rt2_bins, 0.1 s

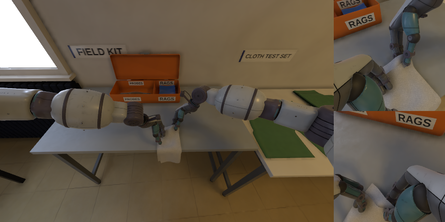R 640 -52 863, -63 36 -68, 77 22 -60, 0, tips 21 49 152, 30 68 154, 6 69 153. L 572 35 854, -35 -30 -89, -93 16 32, 44, tips 22 -25 153, 30 -91 154, 7 -89 154. Base. Head 0 45. Camera 195 0 1447, 71 0 -71, 0 -100 0

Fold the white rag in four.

0 133 128 128 128 128 128 255 128 128 128 128 128 128 128 128 128 133 128 128 128 128 128 152 128 128 128 128 128 128 128 128 128 128 128 128 128 128
